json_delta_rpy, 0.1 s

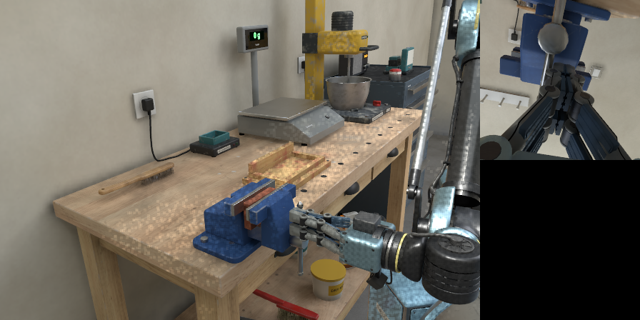R -20 529 96, 71 71 -1, -71 71 0, 0. Camera -641 702 459, 93 -10 -34, -13 -99 -5

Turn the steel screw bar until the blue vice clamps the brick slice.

{"arm": {"position": {"x": 13.9, "y": -13.5, "z": -6.0}, "grip": 0.01}}
